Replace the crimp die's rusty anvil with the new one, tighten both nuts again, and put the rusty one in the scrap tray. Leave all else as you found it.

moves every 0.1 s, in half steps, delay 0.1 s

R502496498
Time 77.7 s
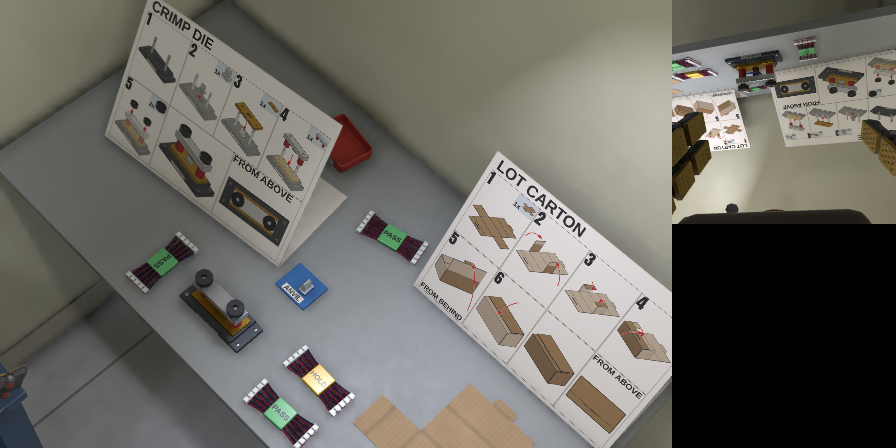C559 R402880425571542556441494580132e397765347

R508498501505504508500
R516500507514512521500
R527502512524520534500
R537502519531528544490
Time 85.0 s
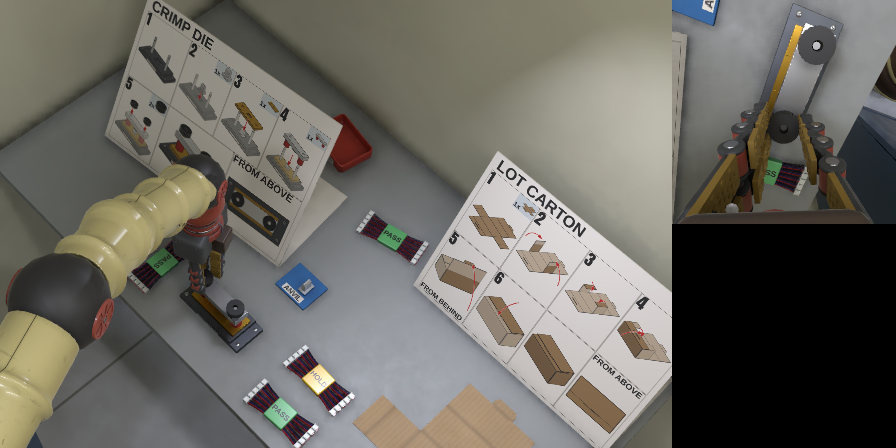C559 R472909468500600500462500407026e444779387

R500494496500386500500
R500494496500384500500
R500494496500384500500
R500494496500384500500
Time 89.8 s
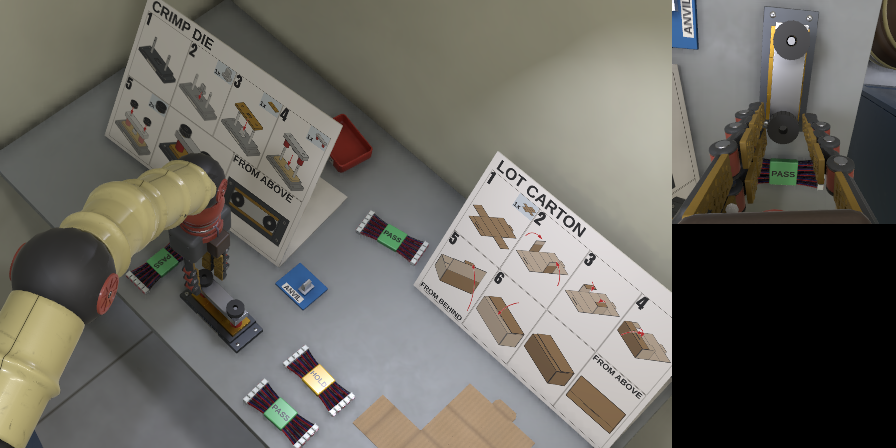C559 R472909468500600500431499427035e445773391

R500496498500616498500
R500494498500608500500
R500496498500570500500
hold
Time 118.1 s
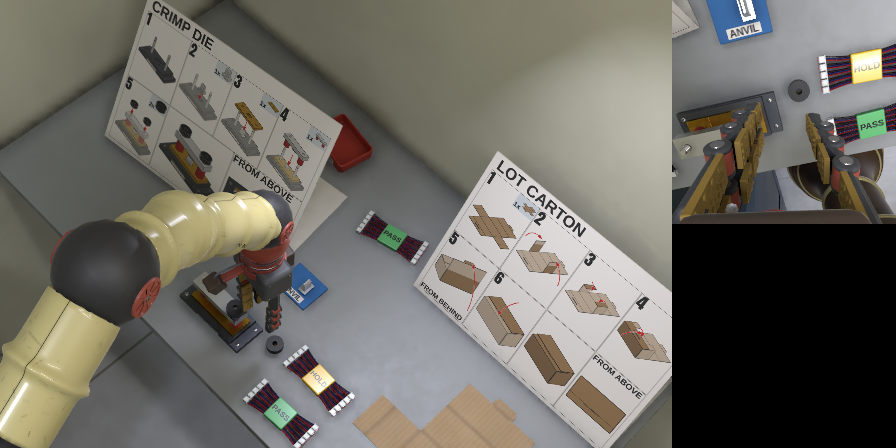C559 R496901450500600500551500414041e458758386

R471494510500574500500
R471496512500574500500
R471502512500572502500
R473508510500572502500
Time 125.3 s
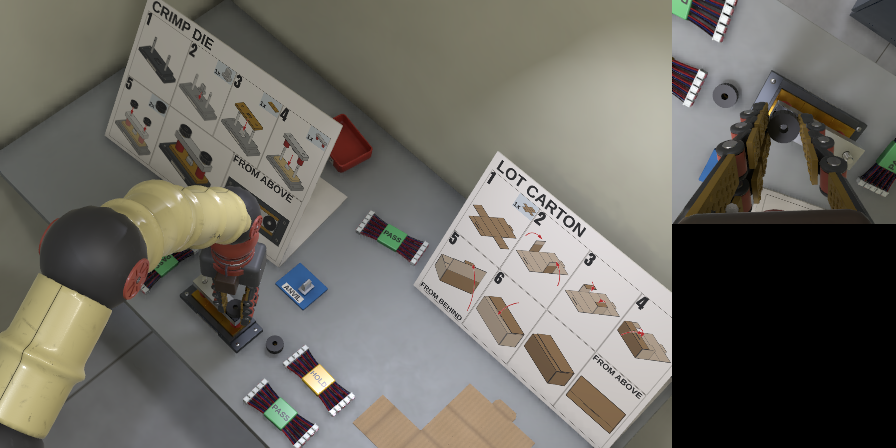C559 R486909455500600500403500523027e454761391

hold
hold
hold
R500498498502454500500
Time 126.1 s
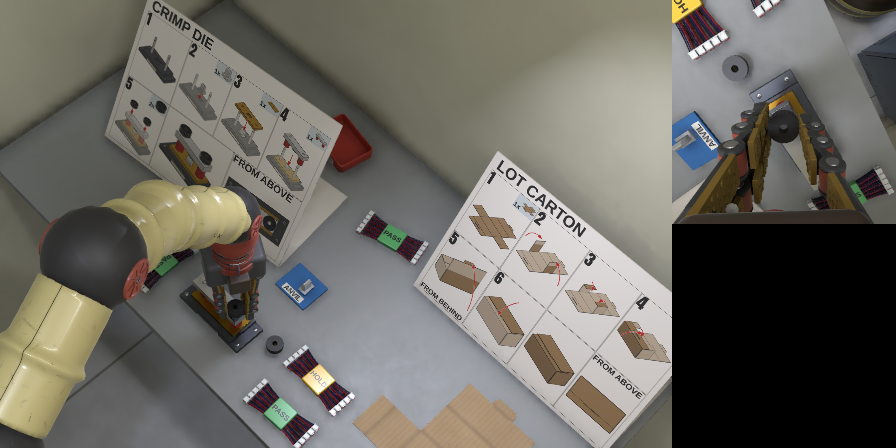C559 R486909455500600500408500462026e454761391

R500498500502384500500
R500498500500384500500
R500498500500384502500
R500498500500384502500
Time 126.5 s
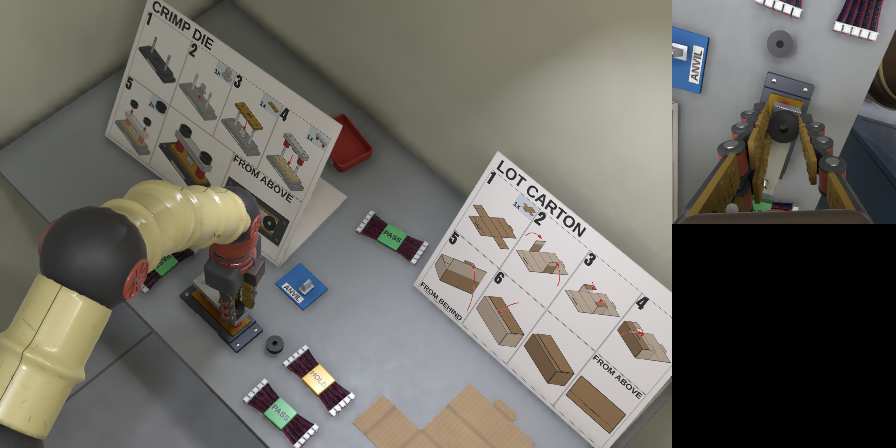C559 R486909455500600500466500406026e454761392

R500498500500384502500
R500498500500384500500
R500498500500384500500
R498496500500384500500
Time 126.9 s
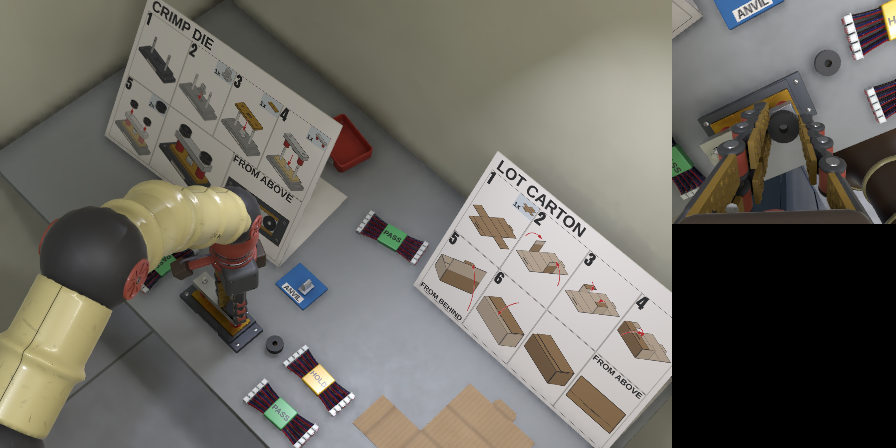C559 R486908455500600500547500412026e454761392

R498496500500384500500
R498496498500384502500
R498496498500384502500
R498498498500384500500
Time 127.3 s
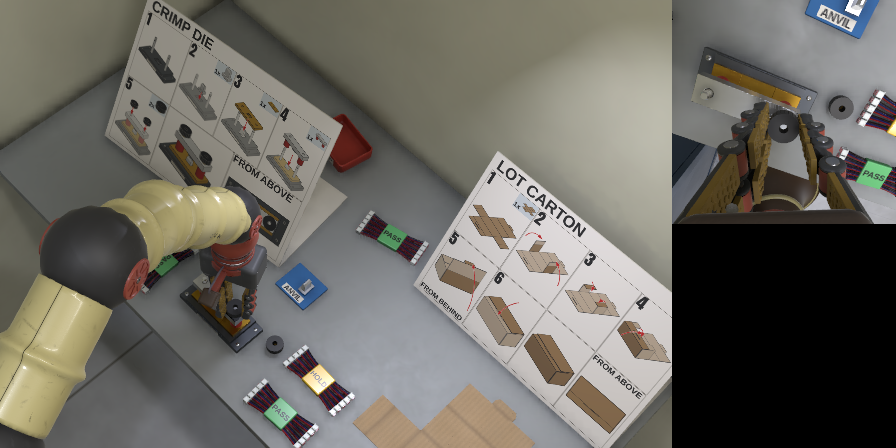C559 R486908455500600500597500476026e454761391

R498498498500384500500
R498498498500384502500
R498498498500382502500
R500498498500382500500
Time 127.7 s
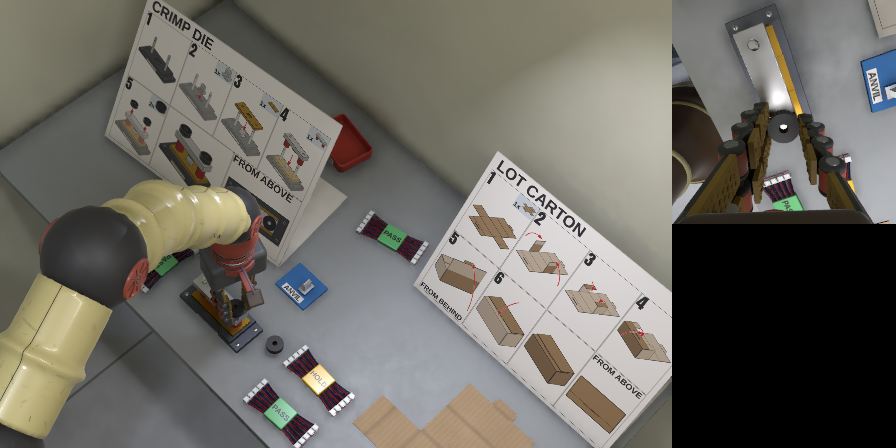C559 R486908455500600500583500556026e454761391

R500498498500384500500
R500496498500384500500
R500496498500384500500
R500496498500384500500
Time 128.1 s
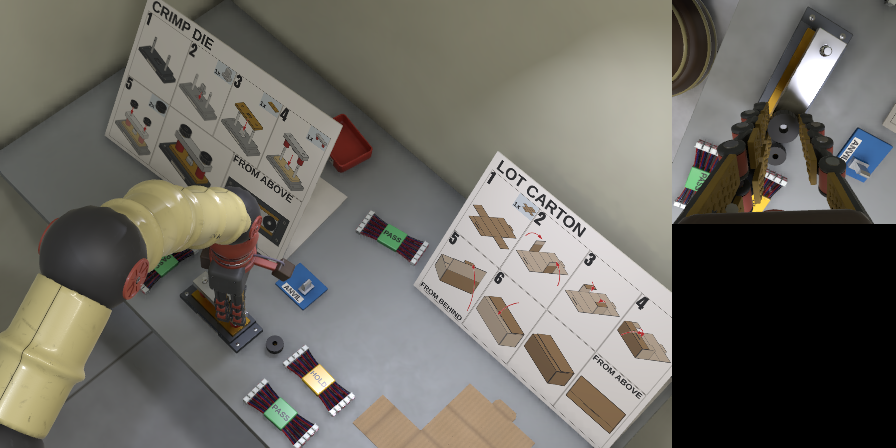C559 R486908455500600500514500599026e454761391

R500496498500384500510
R500496498500384500509
R500496498500392500500
R500496498500430500500
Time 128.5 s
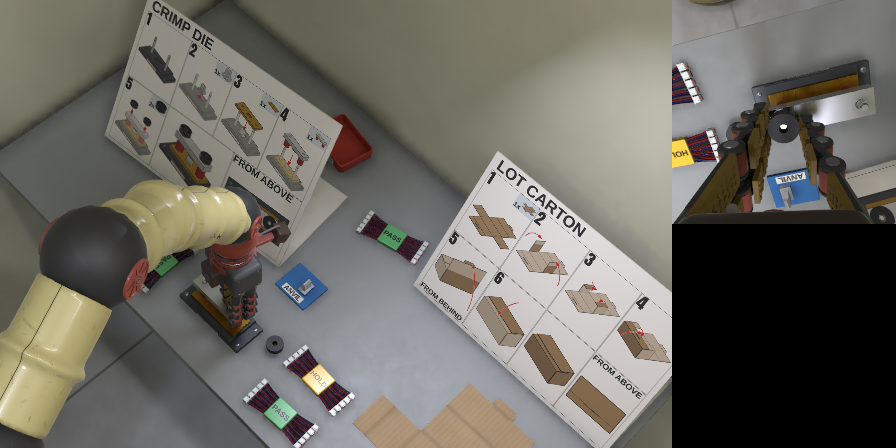C559 R486908455500600500436500577027e454761391

R500496498500480500500
R500496498500542500500
R498498498500590500500
R498498498500612500500
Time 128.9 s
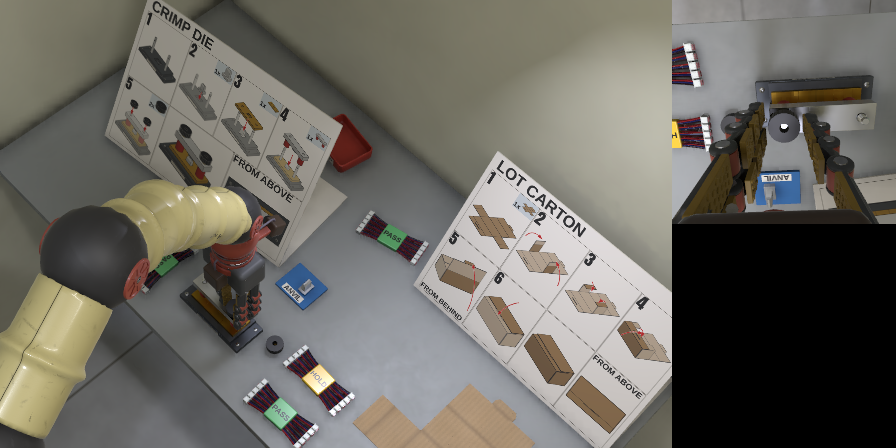C559 R486908455500600500437500577035e455761391

R498498498500616500500
R500496498500616500500
R500496498500616500500
R500496498500616500500
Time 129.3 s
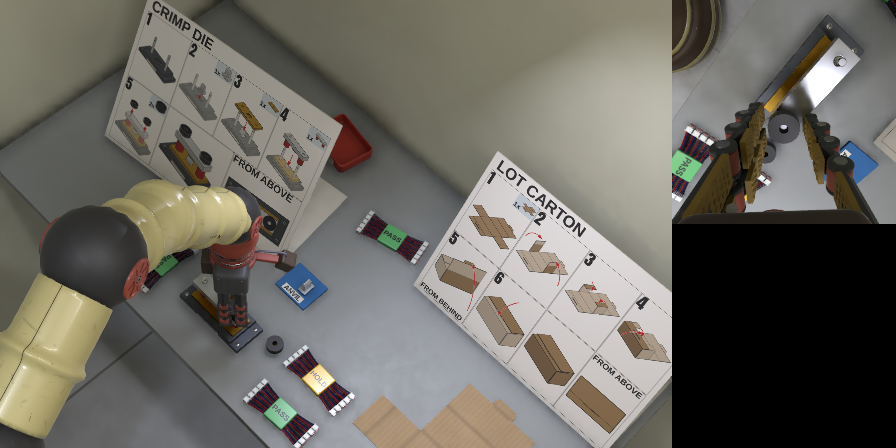C559 R486908455500600500515500599035e454761391

R500496498500616500500
R500496498500616500500
R500498498500616500500
R500498500500616500500
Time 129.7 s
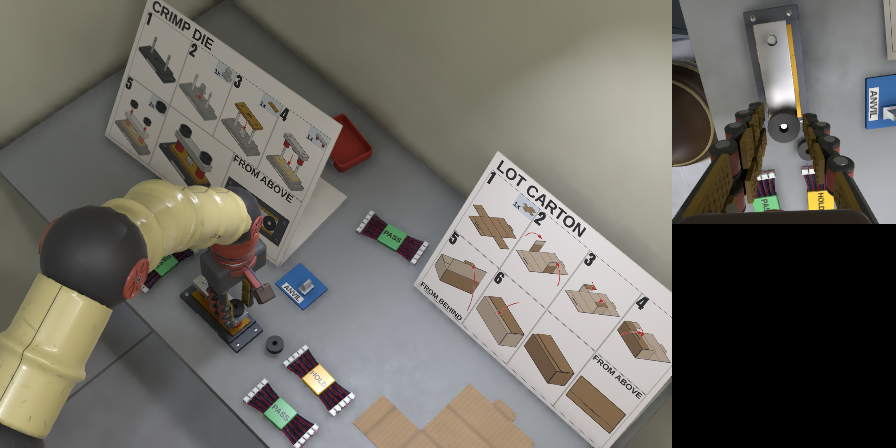C559 R486908455500600500583500555035e454761391

R498498500500616500500
R498496498500616500500
R498496496500616500500
R500496498500616500500
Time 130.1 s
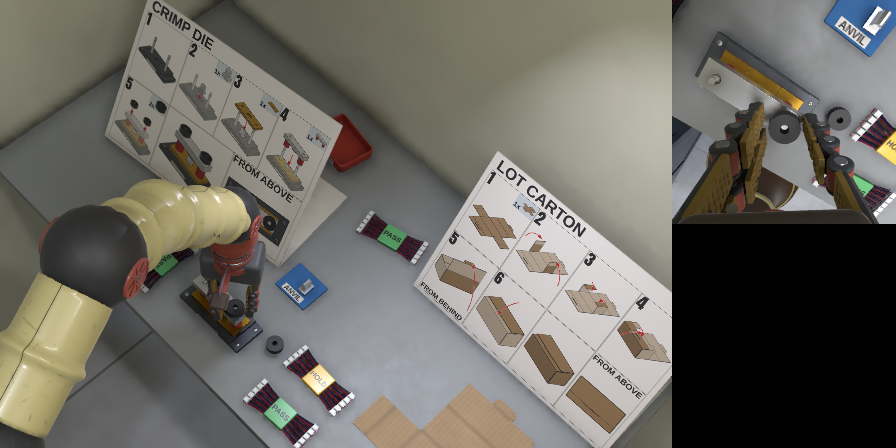C559 R486908455500600500597500475035e454761391

R500496498500616500500
R500496498500616500500
R500496498500616500500
R500498498500616500500
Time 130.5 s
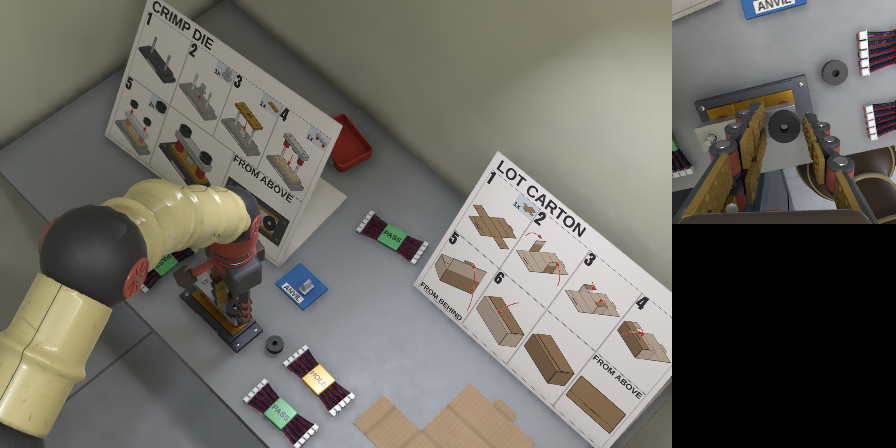C559 R486908455500600500547500411035e454761391

R500498498500616500500
R498496498500616500500
R498496498500616500500
R498496498500616500500
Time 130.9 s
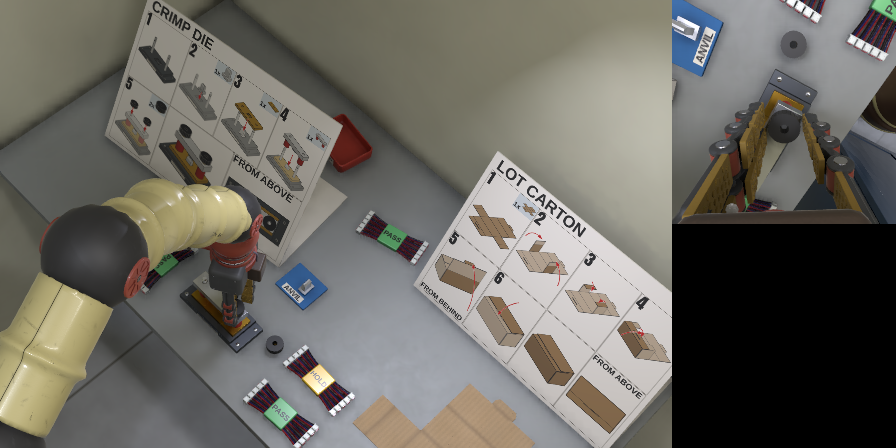C559 R486908455500600500465500406035e455761392

R500498498500616500500
R500496498500616498500
R500498498500616498481
R498496498502616500500
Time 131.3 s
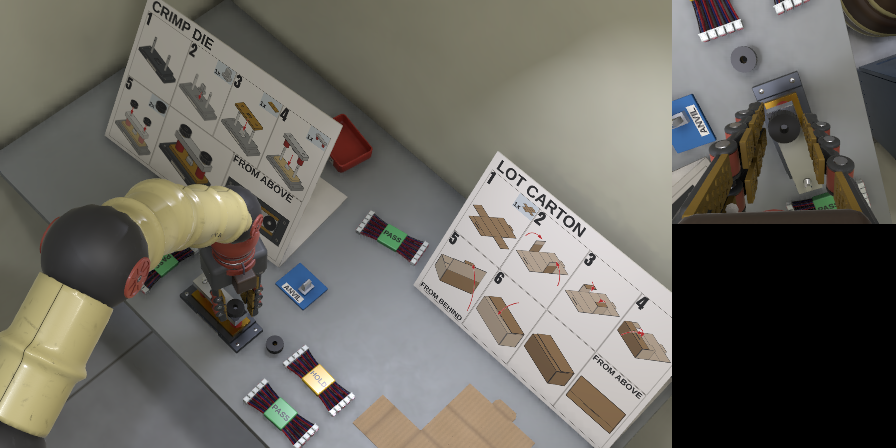C559 R486908455500600500407500463035e455761392

R500496498502608500500
R500496498500568500500
R500498500500526500500
R500498500
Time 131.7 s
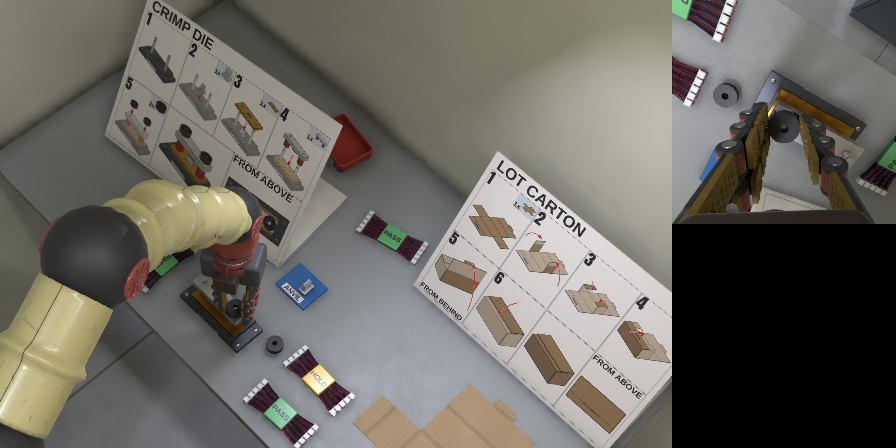C559 R486908455500600500403500523027e455761391

R500498500500500500500
hold
hold
R500498500500452498500
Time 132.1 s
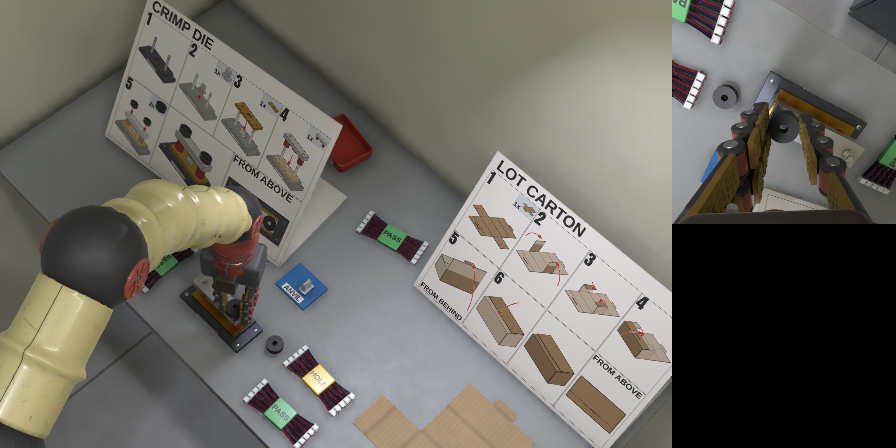C559 R486908455499600500403500524026e455761392

R500498500500406498500
R500498500502384500500
R500498500502382500500
R500498500502382500500
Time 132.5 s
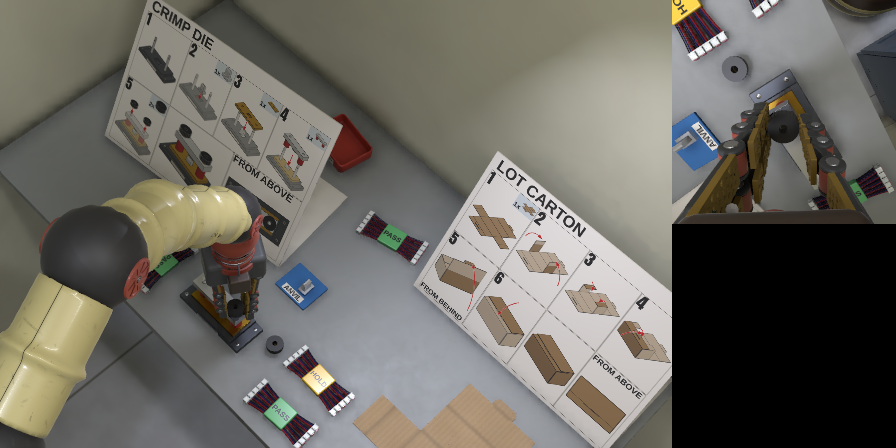C559 R486908455500600500407500463026e455761392

R500498500502382500500
R500498500502382500500
R500498500502382500500
R500498500502382500500
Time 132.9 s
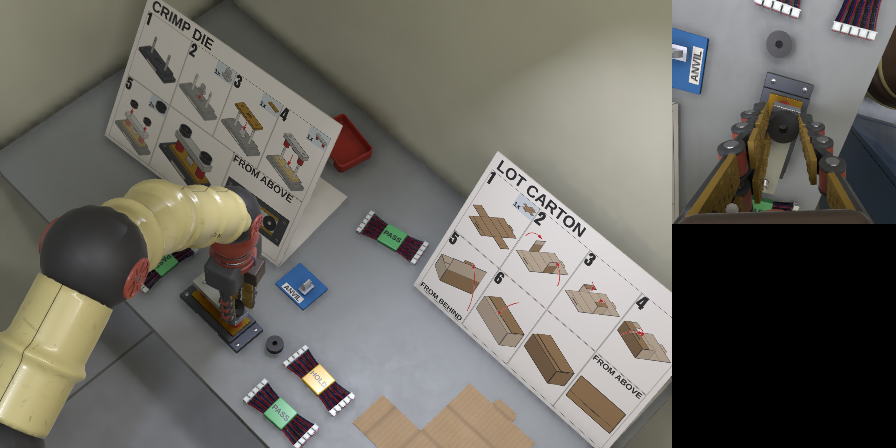C559 R486908455500600500465500406026e455761392

R500498500500382500500
R500498500500382502500
R498498500500382502500
R498498500500382502500
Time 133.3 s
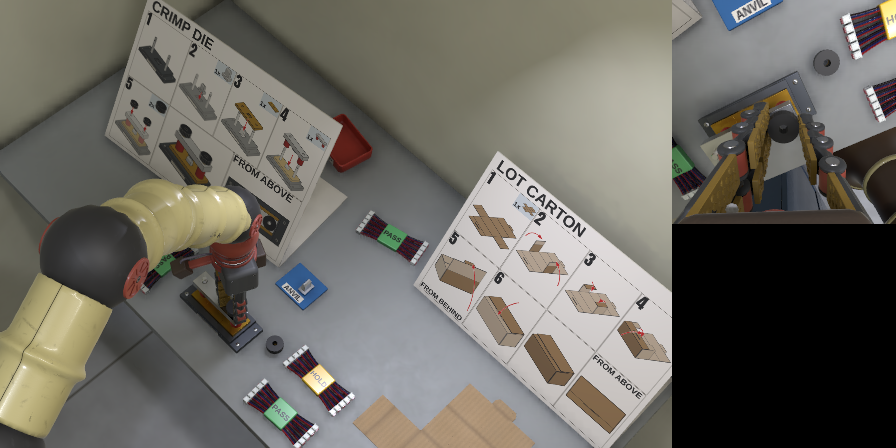C559 R486908455500600500546500411026e455761392

R498498500502382502500
R498498498502382502500
R498498498500382502500
R498498498500382502500
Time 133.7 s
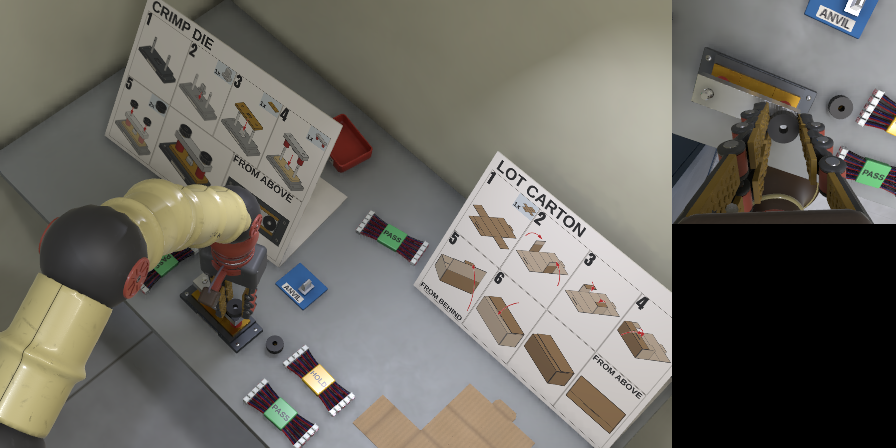C559 R486908455500600500597500476026e454761392

R498498498500384502500
R498498498500384502500
R498498498500384502500
R500498498500384502500
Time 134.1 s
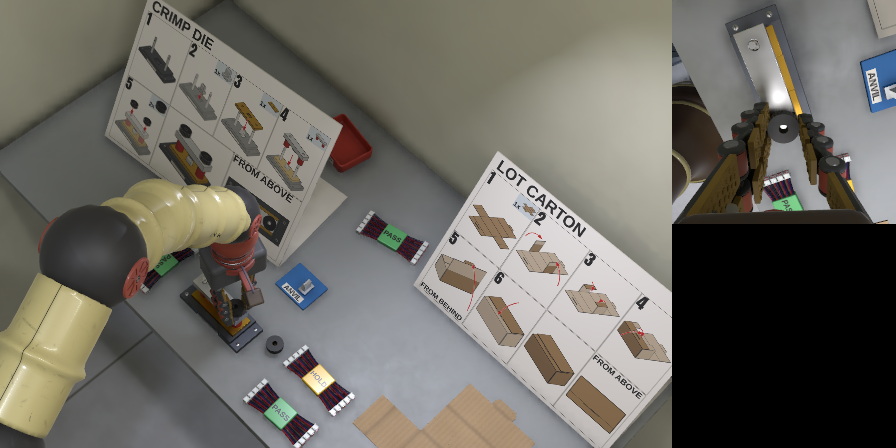C559 R486908455500600500583499556026e454761391

R500498498500384502500
R500498498500384500500
R500498498500384500500
R500498498500384500500
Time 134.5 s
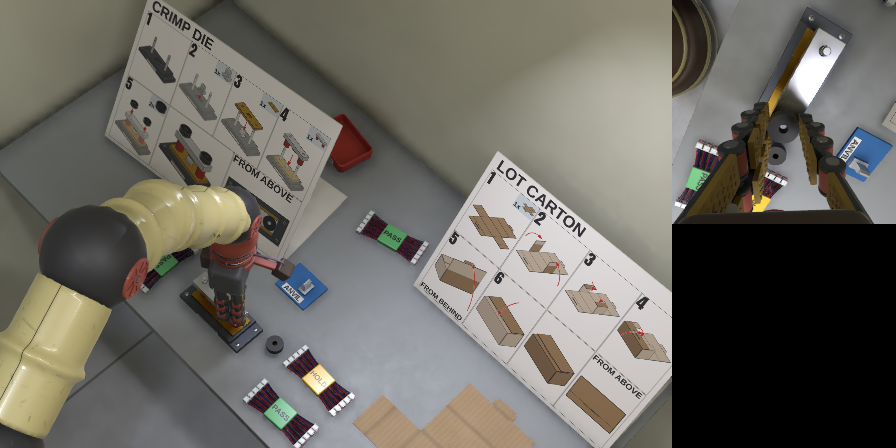C559 R486908455500600500514500599026e454761391

R500498498500384500510
R500498498500382500509
R500498498500390500500
R500498498500430500500
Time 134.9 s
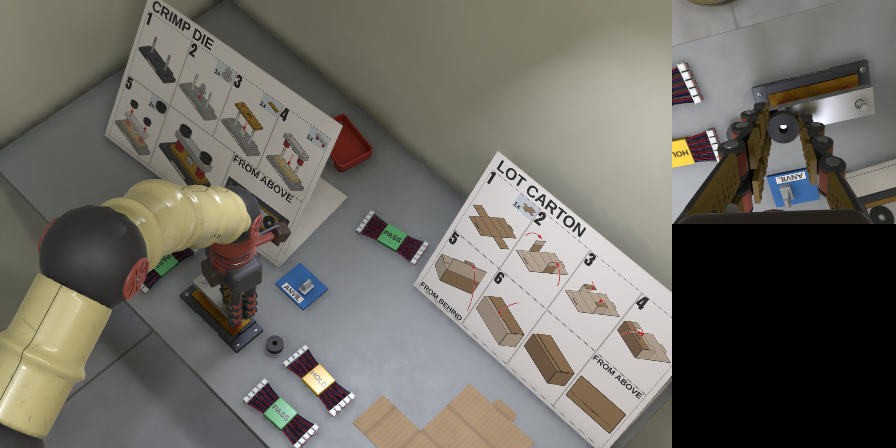C559 R486908455500600500436500577028e454761391

R500496498500480500500
R500494498500542500500
R500496498500590500500
R500496498500612500500
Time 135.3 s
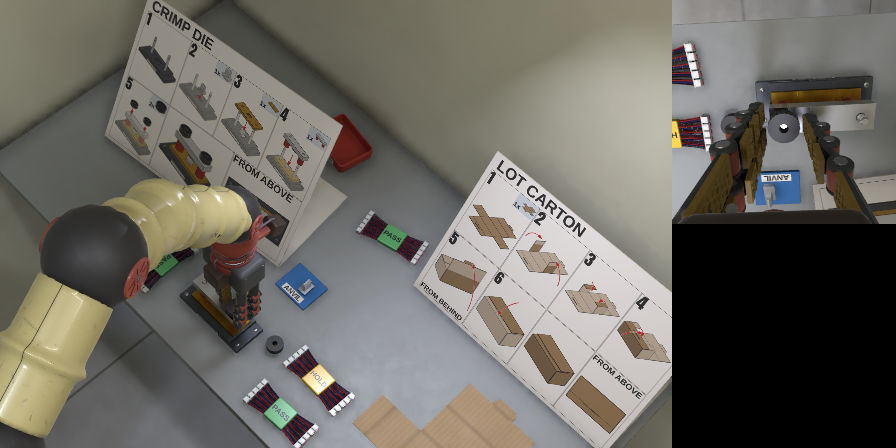C559 R486908455500600500436500577035e455761391

R500498498500616500500
R500496498500616500500
R498496498500616500500
R498496498500616500500
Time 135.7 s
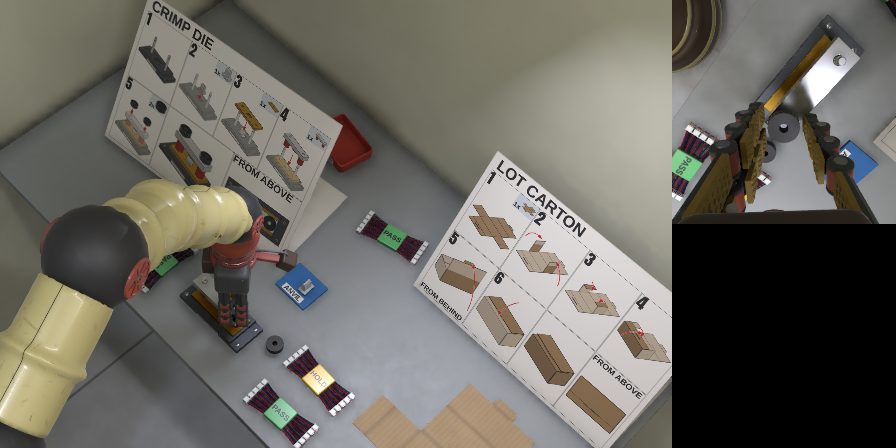C559 R486908455500600500514500599035e455761391

R500498498500616500500
R500498498498616500500
R500496498498616500500
R500496500500616500500
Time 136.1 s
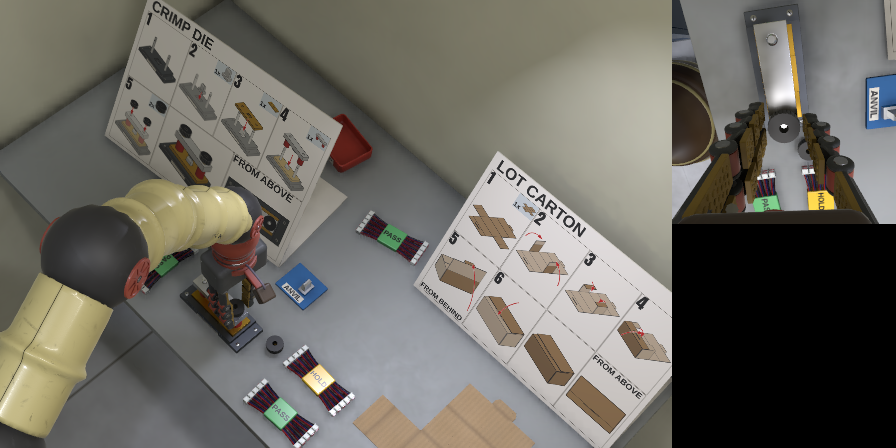C559 R486908455500600500583500556035e455761391

R498496498500616498500
R498498498500616500500
R498496498500616500500
R500498498500616500500
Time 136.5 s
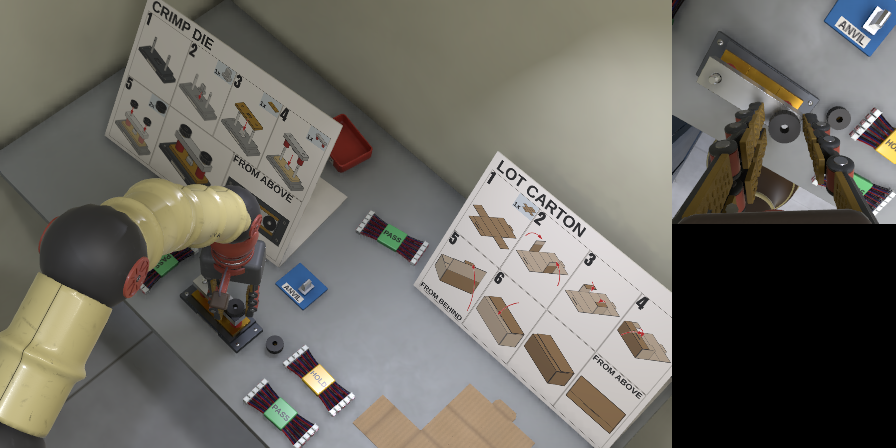C559 R486908455500600500597500475035e454761391

R500496498500616500500
R500498498500616500500
R500496498500616500500
R500496498500616500500
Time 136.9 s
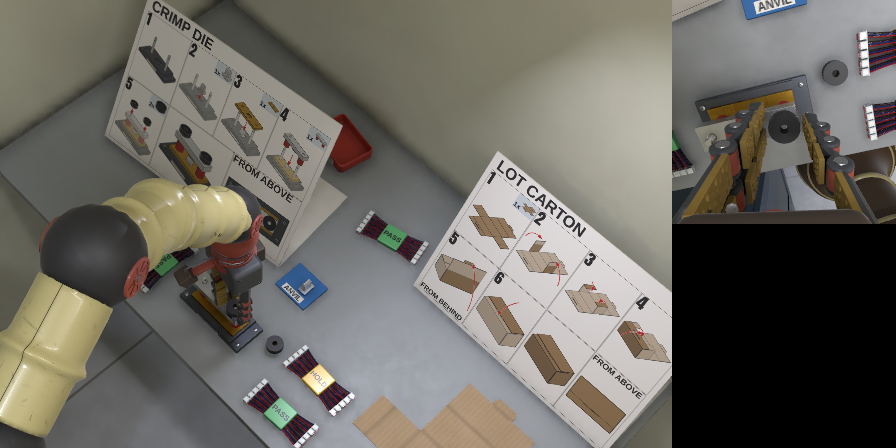C559 R486908455500600500547500412035e455761392

R500496498500616500500
R498498498500616500500
R498498498500616500500
R498496498500616500500
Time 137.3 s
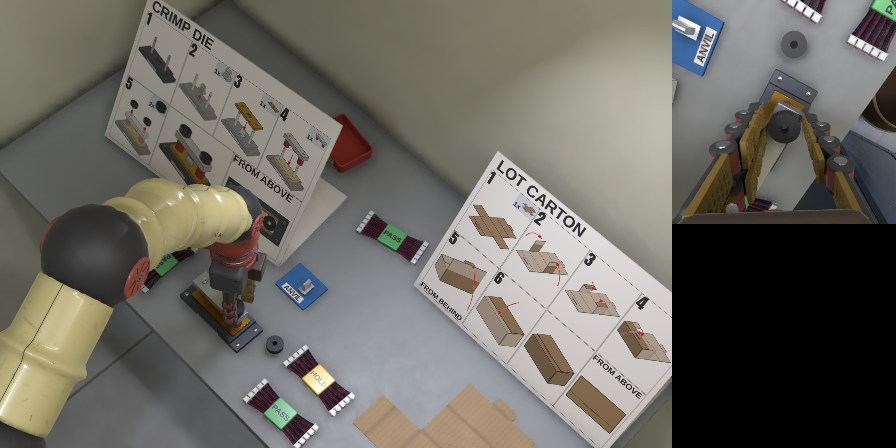C559 R486908455500600500465500406035e455761392

R500496498500616500500
R500496498500616498500
R500498498500616498481
R498498498500616500500
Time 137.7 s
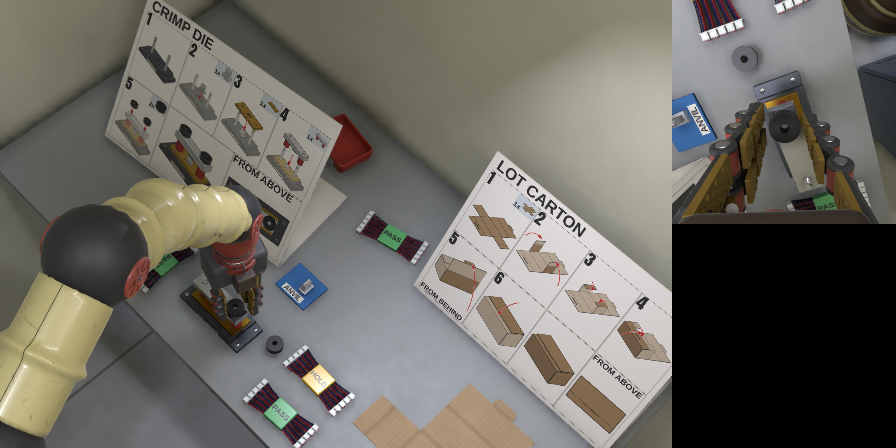C559 R486908455500600500407500463035e455761392

R498496498500608500500
R500496498500570500500
hold
hold
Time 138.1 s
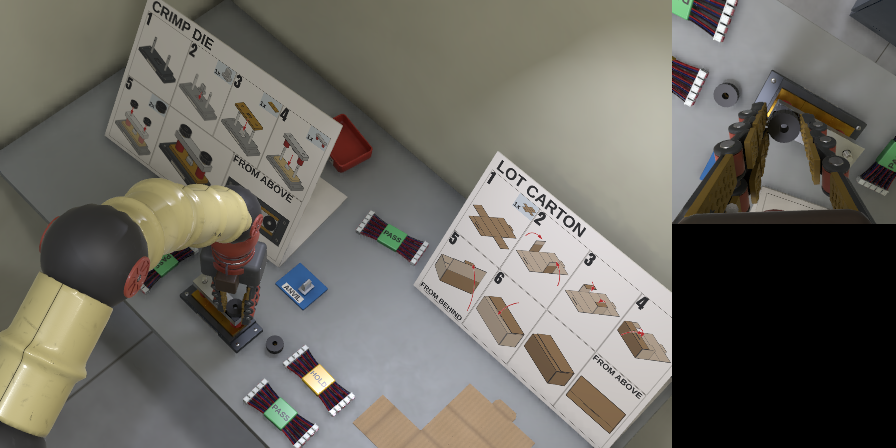C559 R486908455500600500403500524028e455761392

hold
hold
hold
R500498498500454500500
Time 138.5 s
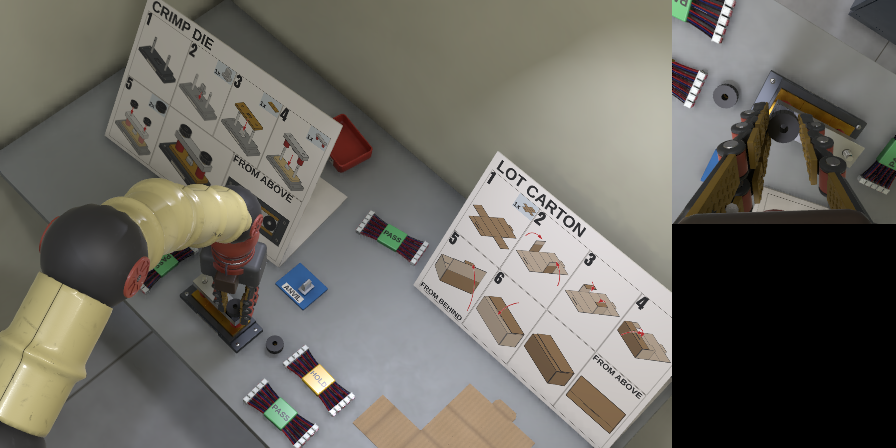C559 R486908455500600500403500524026e455761392

R500498498500408500500
R500498498502386500500
R500498498502384500500
R500496498500384500500
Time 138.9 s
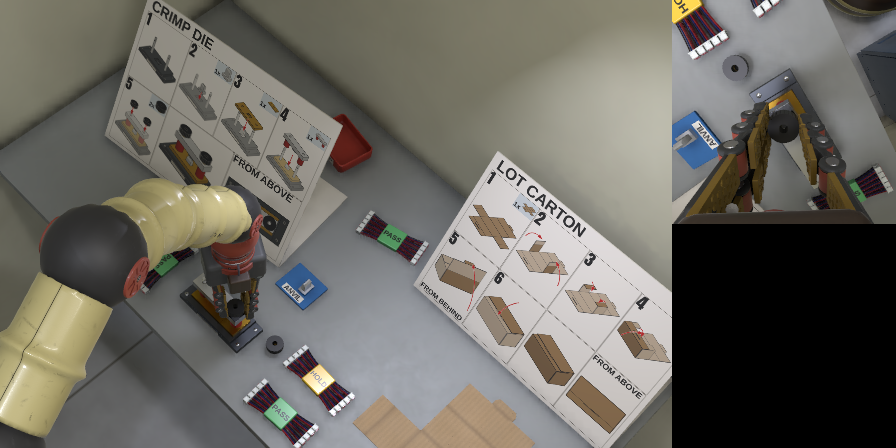C559 R486908455500600500407500462026e455761392

R500496500500384500500
R500496500502384500500
R500496500502384500500
R500496500500384500500
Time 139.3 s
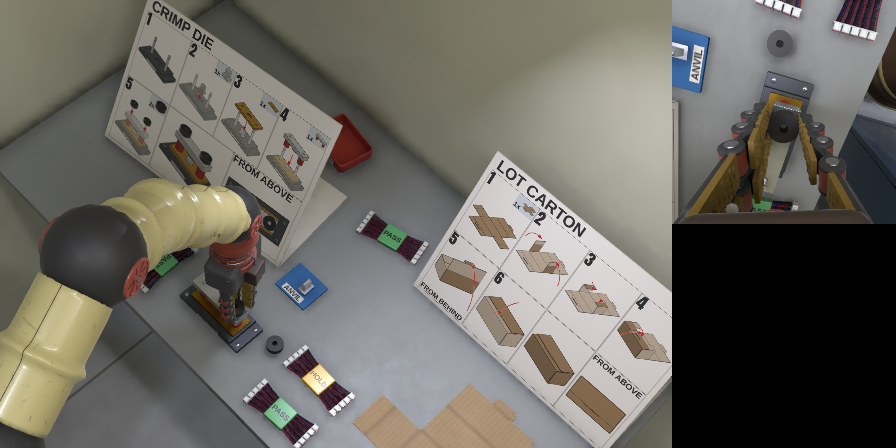C559 R486908455500600500466500406026e454761392

R500496500500384500500
R500496500500384500500
R500496500500384500500
R500496500500384502500
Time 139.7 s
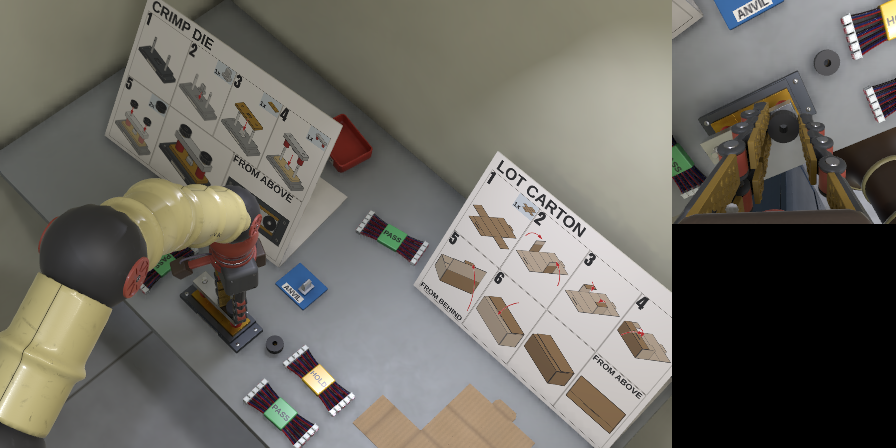C559 R486908455501600500547500412026e454761392

R500496500500384502500
R500496500500384500500
R500496500500384500500
R500496500500384500500
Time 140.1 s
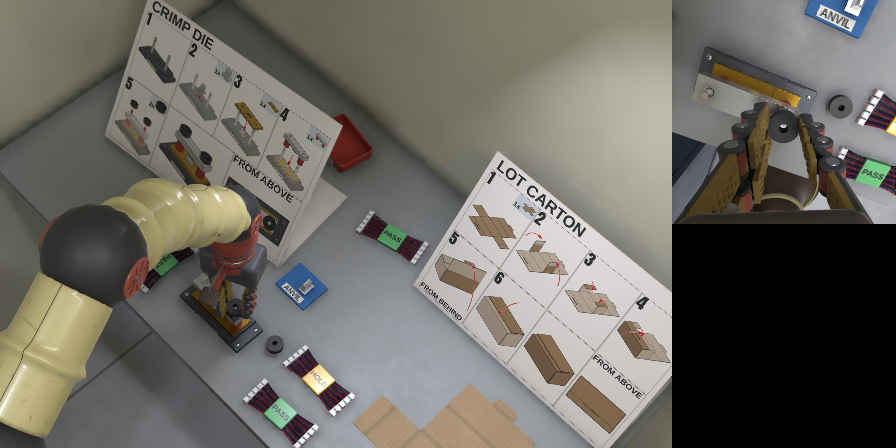C559 R486908455500600500597500476026e454761392

R498496498500384500500
R498496498500384502500
R500496498500384502500
R500496498500384500500
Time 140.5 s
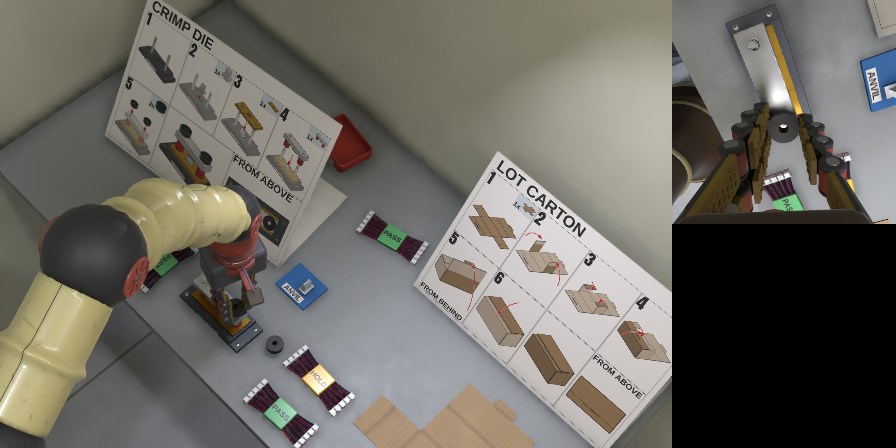C559 R486908455500600500583500556026e454760392

R500496498500384500500
R500496498500382500500
R500496498500382500500
R500496498500384500500
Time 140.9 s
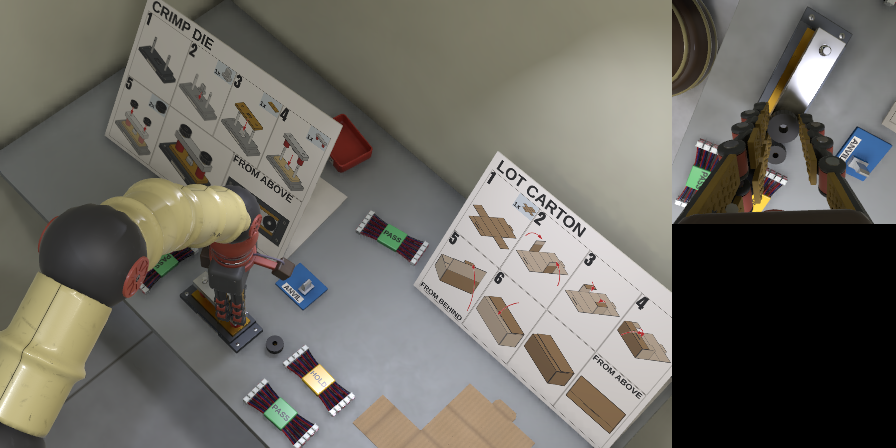C559 R486908455500600500514500599026e454760391

R500496498500384500510
R500496498500384500509
R500496498500392500500
R500496498500430500500
